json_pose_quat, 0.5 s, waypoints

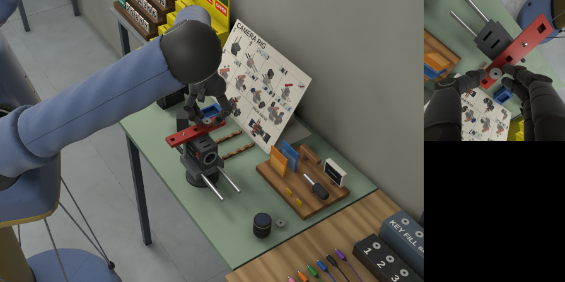R 636 33 207, 0 0 -100, -88 48 0, 32, tips 0 -28 176, 15 26 178, -15 27 178. Base. Camera 406 -1204 1342, 14 70 -70, 98 -20 -1
{"arm": {"position": [0.636, 0.033, 0.207], "rotation": [0.000, -0.511, 0.860, -0.001], "gripper": 0.032, "thumb": [0.000, -0.028, 0.176], "index": [0.015, 0.026, 0.178], "middle": [-0.015, 0.027, 0.178]}, "base": [0.000, 0.000, 0.000]}

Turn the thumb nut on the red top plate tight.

{"arm": {"position": [0.636, 0.036, 0.208], "rotation": [0.000, -0.864, 0.504, 0.000], "gripper": 0.033, "thumb": [0.000, -0.028, 0.177], "index": [0.015, 0.027, 0.178]}}
